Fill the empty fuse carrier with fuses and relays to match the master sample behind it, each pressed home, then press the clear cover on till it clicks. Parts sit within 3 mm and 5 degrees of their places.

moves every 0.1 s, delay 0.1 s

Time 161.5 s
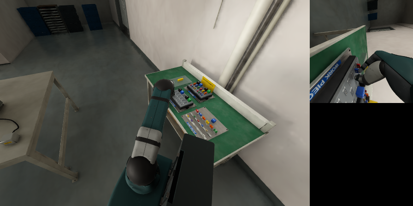C546 R545684466559574532461492592001t515535624i515560626m507543573e510586361 E432546

R500501499
R500495500t500497500i500499499
R500486498i500500499m500500501
R499478494499500500500t500497500
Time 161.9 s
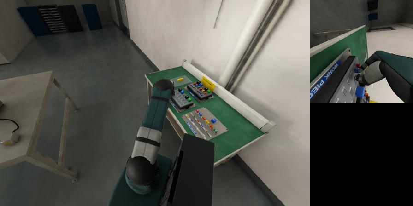C546 R545683465559575531461493592002t515534624i516559625m507543573e510583360 E432546

R498479482498500500500i499503500
R497483470497500500500
R496490461496501500500
R496496457i500501501
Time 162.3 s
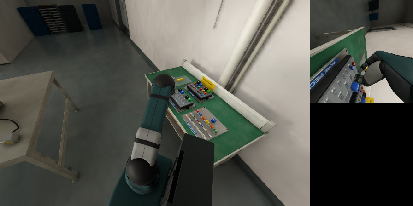C546 R544674456559575529461495592005t515532624i515561625m507543574e509570353 E432546

R496499457497501500500
R497500458496501500500
R497501463497501500500
R498501470498501500500
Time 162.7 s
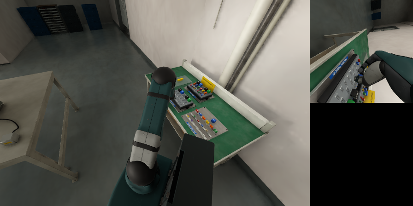C546 R542674437559577525462499592005t515532624i516562626m507543574e508561346 E432546

R500500483
R501500494
hold
R500501500499500500500
